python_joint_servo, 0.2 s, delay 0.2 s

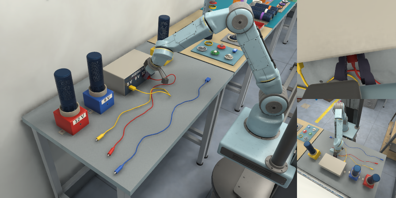R joints -19 28 5 101 -37 32 37, 610 197 46, 47 1 -88, 2 -100 0, 18. Torso joints 320. Camera -22 1079 773, 45 -64 -63, -81 -59 3
arm.servo_j([-0.334, 0.492, 0.094, 1.764, -0.641, 0.560, 0.641])
arm.gripper.move(0.018)
torso.move(0.320)

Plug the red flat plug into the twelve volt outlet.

arm.servo_j([-0.334, 0.488, 0.095, 1.768, -0.641, 0.560, 0.642])
arm.gripper.move(0.029)
